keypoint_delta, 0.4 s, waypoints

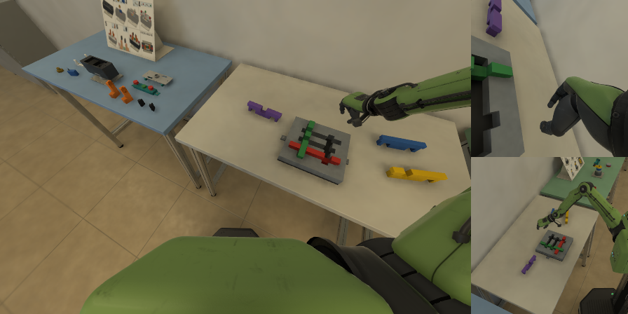R 443 454 463, 35 92 19, -26 -10 96, 19, tips 15 23 124, 15 72 125, 6 43 74, -10 40 66. Base. Camera 1389, 0 86 51, 100 0 0

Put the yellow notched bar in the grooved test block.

R500500499501500497498499506t500500500i500500500m500500499r500500500 B500500371
